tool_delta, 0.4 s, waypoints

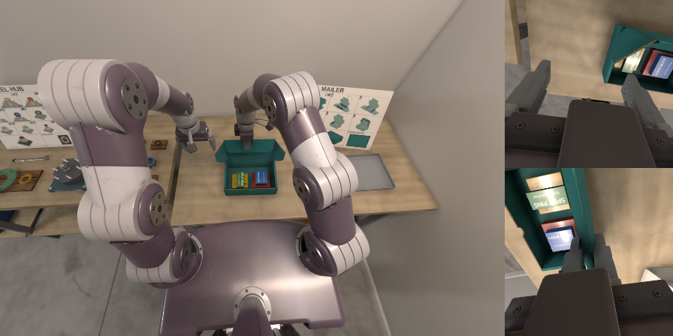R -22 635 482, 0 100 0, -3 0 100, 17. L -199 570 424, 0 100 10, 100 0 4, 94. Base. Camera 1680, 0 86 50, 100 0 0

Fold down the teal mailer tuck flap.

R500499499500500500521 L500500500500500501500 B500500500
